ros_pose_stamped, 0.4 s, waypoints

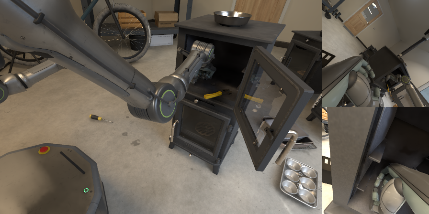R 812 -265 504, 9 21 -97, 100 -2 9, 6, tips 19 38 128, 23 73 130, 8 52 87, -12 49 76, -25 46 70. L 580 72 603, 0 -100 0, -100 0 1, 19, tips 20 -30 128, 20 -82 130, 7 -51 88, -12 -48 78, -26 -47 71. Camera 55 -580 921, 66 46 -59, 59 -81 3
right_pose: {position: {x: 0.8119, y: -0.2651, z: 0.5045}, orientation: {x: -0.706, y: -0.699, z: -0.104, w: 0.042}}
right_gripper: {position: 0.0064}
right_thumb: {thumb_x: 0.0194, thumb_y: 0.0383, thumb_z: 0.1278}
right_index: {index_x: 0.0230, index_y: 0.0734, index_z: 0.1300}
right_middle: {middle_x: 0.0078, middle_y: 0.0516, middle_z: 0.0873}
right_ring: {ring_x: -0.0120, ring_y: 0.0490, ring_z: 0.0763}
right_little: {little_x: -0.0254, little_y: 0.0462, little_z: 0.0697}
left_pose: {position: {x: 0.5804, y: 0.0720, z: 0.6025}, orientation: {x: 0.502, y: -0.499, z: 0.498, w: 0.501}}
left_gripper: {position: 0.0192}
left_thumb: {thumb_x: 0.0202, thumb_y: -0.0296, thumb_z: 0.1281}
left_index: {index_x: 0.0203, index_y: -0.0820, index_z: 0.1295}
left_middle: {middle_x: 0.0075, middle_y: -0.0514, middle_z: 0.0881}
left_ring: {ring_x: -0.0118, ring_y: -0.0477, ring_z: 0.0785}
left_little: {little_x: -0.0257, little_y: -0.0468, little_z: 0.0707}

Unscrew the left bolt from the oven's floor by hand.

right_pose: {position: {x: 0.8123, y: -0.2648, z: 0.5066}, orientation: {x: -0.706, y: -0.699, z: -0.105, w: 0.042}}
right_gripper: {position: 0.0065}
right_thumb: {thumb_x: 0.0199, thumb_y: 0.0380, thumb_z: 0.1279}
right_index: {index_x: 0.0217, index_y: 0.0738, index_z: 0.1300}
right_middle: {middle_x: 0.0078, middle_y: 0.0517, middle_z: 0.0885}
right_ring: {ring_x: -0.0118, ring_y: 0.0479, ring_z: 0.0787}
right_little: {little_x: -0.0247, little_y: 0.0458, little_z: 0.0708}
left_pose: {position: {x: 0.5803, y: 0.0719, z: 0.6024}, orientation: {x: 0.502, y: -0.499, z: 0.498, w: 0.501}}
left_gripper: {position: 0.0196}
left_thumb: {thumb_x: 0.0200, thumb_y: -0.0296, thumb_z: 0.1280}
left_index: {index_x: 0.0199, index_y: -0.0818, index_z: 0.1293}
left_middle: {middle_x: 0.0075, middle_y: -0.0514, middle_z: 0.0879}
left_ring: {ring_x: -0.0119, ring_y: -0.0475, ring_z: 0.0777}
left_little: {little_x: -0.0255, little_y: -0.0466, little_z: 0.0699}
